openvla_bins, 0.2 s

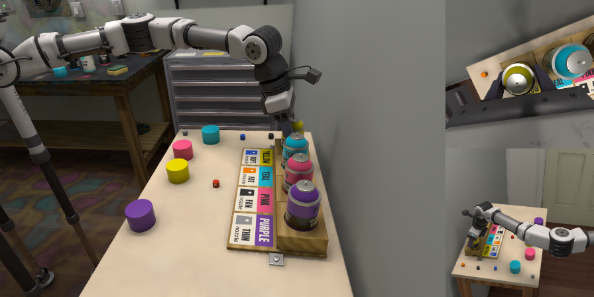R 171 -30 652, 40 83 39, -29 52 -80, 58. Camera 1248, -6 -85 -52

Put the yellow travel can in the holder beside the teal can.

128 129 128 128 128 128 144
